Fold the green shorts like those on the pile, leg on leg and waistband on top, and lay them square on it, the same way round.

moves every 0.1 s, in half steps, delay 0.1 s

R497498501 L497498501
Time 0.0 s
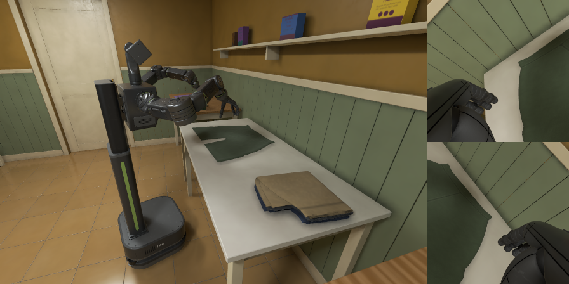C524 R523573508500600500586500551081t513490603i518589604m503590605r489590602l476588586e472546429 L483576625500600500414500449080t513510603i518411604m503410605r489410602l476412586e394526647

E490500
E465499
E431498
E401497
E384496
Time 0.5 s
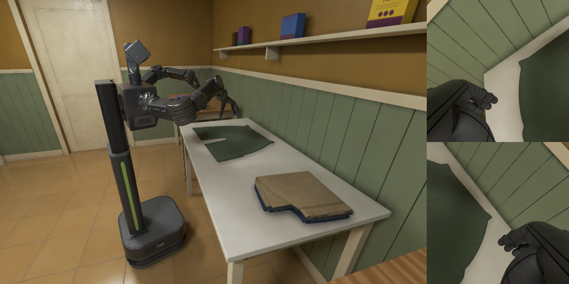C524 R523573508500600500586500551081t513490603i518589604m503590605r489590602l476588586e472546429 L483576625500600500414500449080t513510603i518411604m503410605r489410602l476412586e394526647

E385496
E405497
E439498
hold
hold
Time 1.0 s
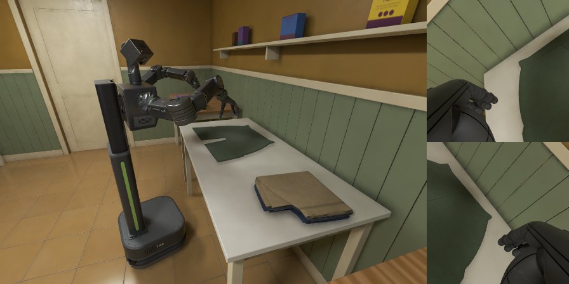C524 R523573508500600500586500551081t513490603i518589604m503590605r489590602l476588586e472546429 L483576625500600500414500449080t513510603i518411604m503410605r489410602l476412586e394526647

hold
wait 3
E501501
E516508
E545521
E579536
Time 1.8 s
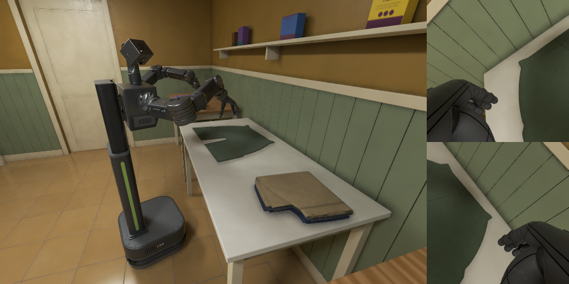C524 R523573508500600500586500551081t513490603i518589604m503590605r489590602l476588586e472546429 L483576625500600500414500449080t513510603i518411604m503410605r489410602l476412586e394526647

E604548
E613552
E601547
E572533
hold
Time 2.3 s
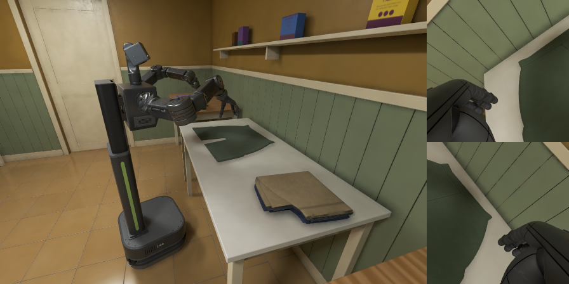C524 R523573508500600500586500551081t513490603i518589604m503590605r489590602l476588586e472546429 L483576625500600500414500449080t513510603i518411604m503410605r489410602l476412586e394526647

hold
hold
hold
hold
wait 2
B500502497
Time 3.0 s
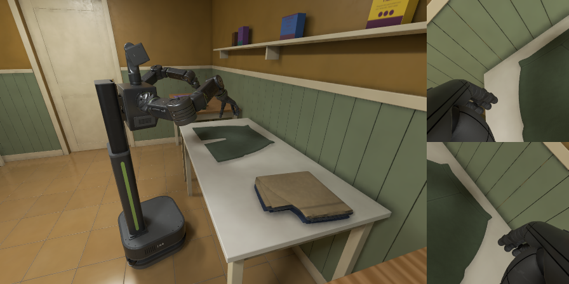C524 R523573508500600500586500551081t513490603i518589604m503590605r489590602l476588586e472546429 L483576625500600500414500449080t513510603i518411604m503410605r489410602l476412586e394526647

B502506489
L496500501 B504512478
B505518468
R497498503 B506523458
B509528449
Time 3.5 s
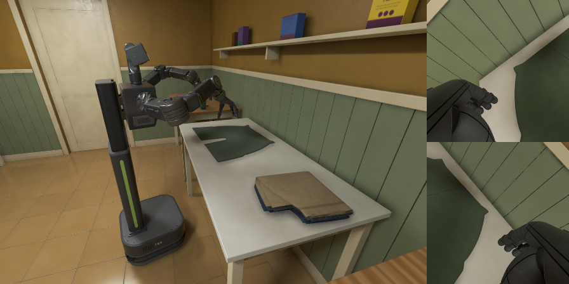C524 R520573503500600500589500545081t513490603i518589604m503590605r489590602l476588586e465546429 L488576623500600500411500455080t513510603i518411604m503410605r489410602l476412586e400526651

B511532440
B512536434
B512539429
B513541425
B514542422
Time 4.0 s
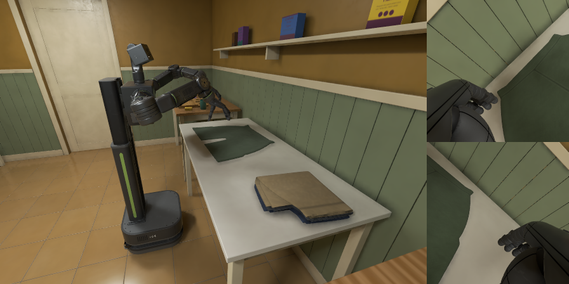C524 R508573490500600500598500522081t513490603i518589604m503590605r489590602l476588586e438546431 L506576614500600500402500478080t513510603i518411604m503410605r489410602l476412586e425526662

B515542421
B515542421
L500500500 B514541424
B513539428
B512536433
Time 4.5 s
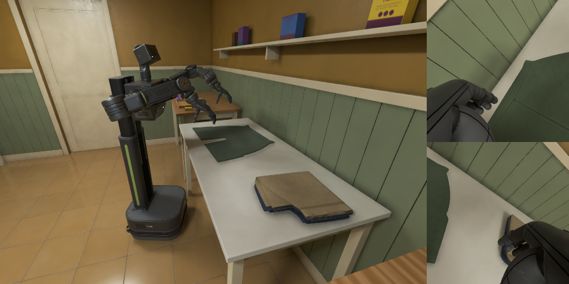C524 R489573479500600500600500492081t513490603i518589604m503590605r489590602l476588586e405546442 L523576598500600500400500508080t513510603i518411604m503410605r489410602l476412586e460526667

B510532439
B509528447
B507524456
B506519465
B504513476
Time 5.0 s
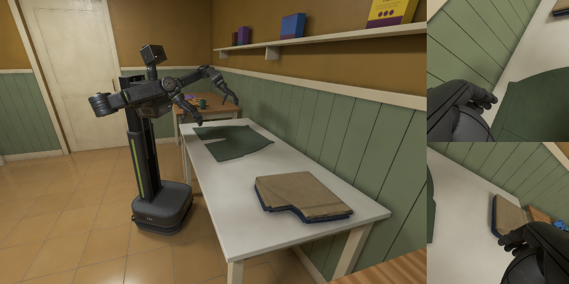C524 R474573475500600500596500472081t513490603i518589604m503590605r489590602l476588586e383546457 L532576584500600500404500528080t513510603i518411604m503410605r489410602l476412586e486526664

B502507487
hold
hold
hold
hold
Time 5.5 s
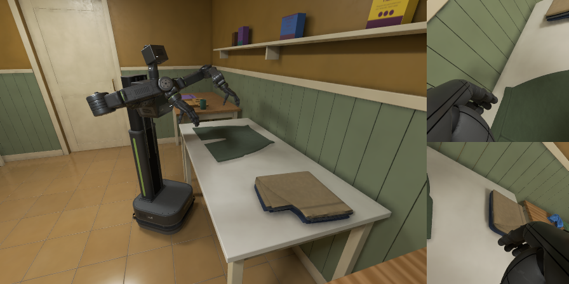C524 R472573474500600500595500469081t513490603i518589604m503590605r489590602l476588586e379546460 L533576581500600500405500531080t513510603i518411604m503410605r489410602l476412586e491526663

hold
hold
L496500500497500502500
L491504496493498508500
L482508489483494519500
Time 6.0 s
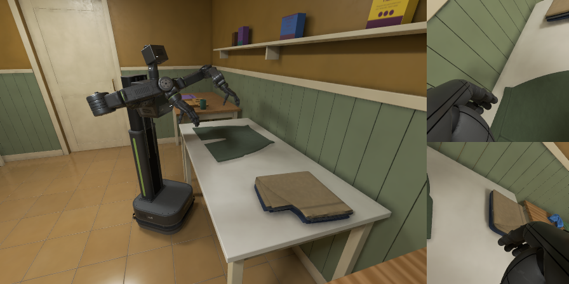C524 R472573474500600500595500469081t513490603i518589604m503590605r489590602l476588586e379546460 L533576581499600499405499531080t513510603i518411604m503410605r489410602l476412586e491526663

L475512480473490529500e503512505
L465512471462486542500e502516508
L459508464450480554500e502520512
L456496454441472566500e503528517
L459480447430464576500e502532520
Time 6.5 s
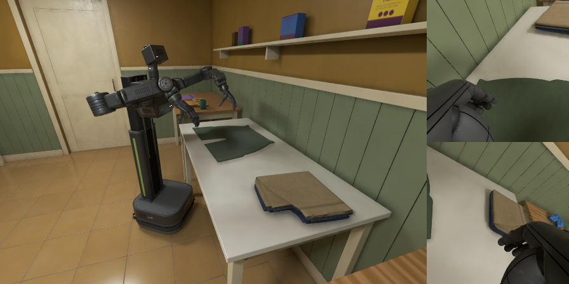C524 R472573474500600500595500469081t513490603i518589604m503590605r489590602l476588586e379546460 L525578574472592472405478524080t513510603i518411604m503410605r489410602l476412586e492529664

L469460446422456585500e502536520
L488438450416446596500e499540526
L514416460410438606500e499544526
L550400479408428614500e497546527
L588396505405420620500e493546532
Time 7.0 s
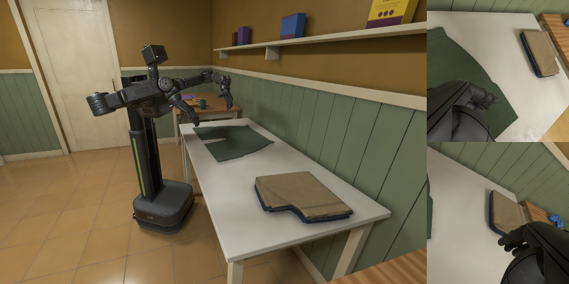C524 R472573474500600500595500469081t513490603i518589604m503590605r489590602l476588586e379546460 L522564560452523415432429520080t513510603i518411604m503410605r489410602l476412586e492537669

L626406539404414628500e489544534
L658428576405408632500e488544532
L678462615406406638500e485546534
L682506647407404640500e484546532
L669550673409404639500
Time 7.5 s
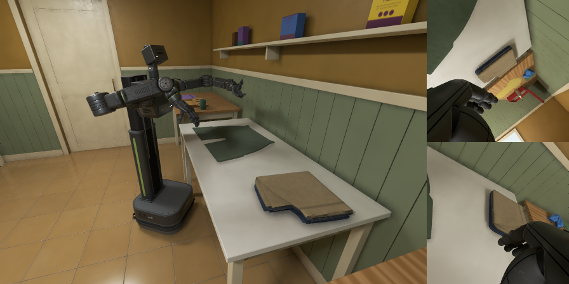C524 R472573474500600500595500469081t513490603i518589604m503590605r489590602l476588586e379546460 L556545574538446425493418556080t513510603i518411604m503410605r489410602l476412586e490546676

L643592688414406636500
L608626692417408634500e477532532
L569648684421412629500e477532529
L530658667426418622500e478532526
L494656644431424615500
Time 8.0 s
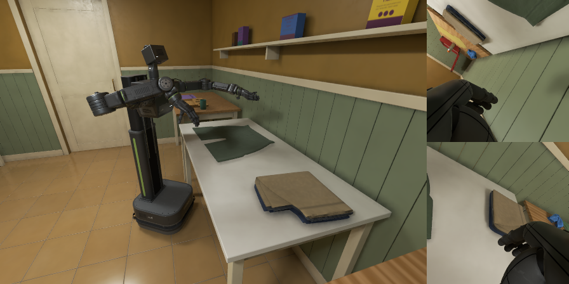C524 R472573474500600500595500469081t513490603i518589604m503590605r489590602l476588586e379546460 L585571617600504504498472596080t513510603i518411604m503410605r489410602l476412586e485554684

L466642618438430606500
L447624594446438595500
L438602569453448584500
L439580551460456571500
L445560536466464558500
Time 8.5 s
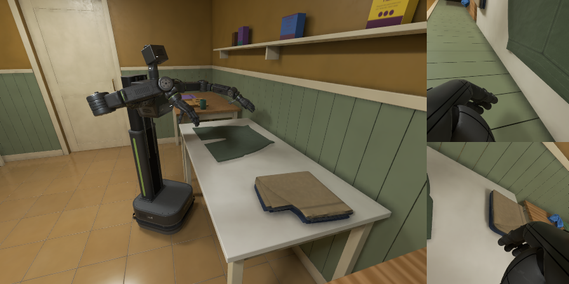C524 R472573474500600500595500469081t513490603i518589604m503590605r489590602l476588586e379546460 L576603641558577526459499591080t513510603i518411604m503410605r489410602l476412586e480558689

L454542524473474545500
L466526512481482531500
L479514507490490519500
L490504503496496509500
L497500502
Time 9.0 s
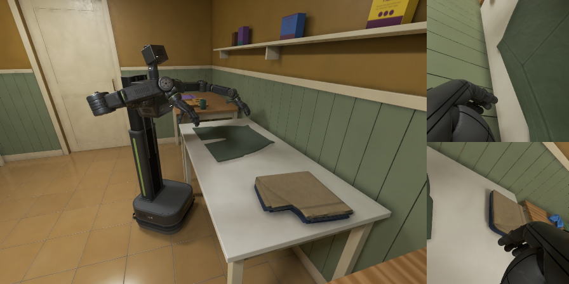C524 R472573474500600500595500469081t513490603i518589604m503590605r489590602l476588586e379546460 L567611645529594519444500583080t513510603i518411604m503410605r489410602l476412586e478559691

hold
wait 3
L496498500
L496496500
hold
hold
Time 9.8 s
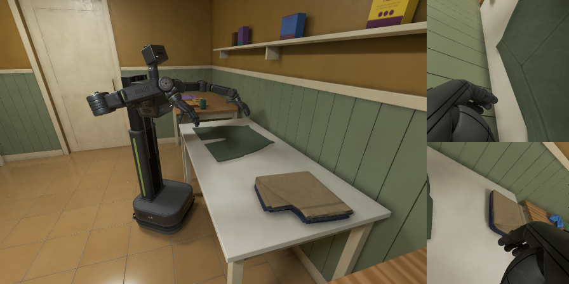C524 R472573474500600500595500469081t513490603i518589604m503590605r489590602l476588586e379546460 L566611645528594519444500583080t513510603i518411604m503410605r489410602l476412586e477559691

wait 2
R501500511504500500500
R511500528513500499500
R523502556527500499500
R534504589542500501500
R544506622558502504500
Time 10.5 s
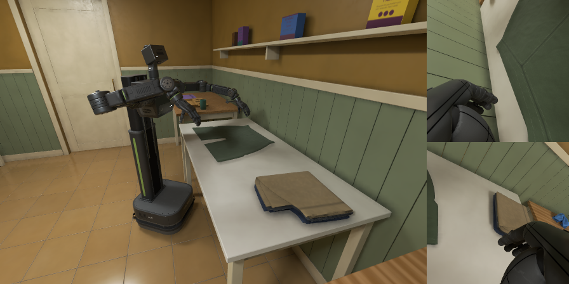C524 R474573479500600508595502469081t513490603i518589604m503590605r489590602l476588586e381544460 L566611645528594519444500583080t513510603i518411604m503410605r489410602l476412586e477559691

R550504658575506511500
R553502691593512519500
R552496719610520532500
R550488738623530550500
R548480751633540572500
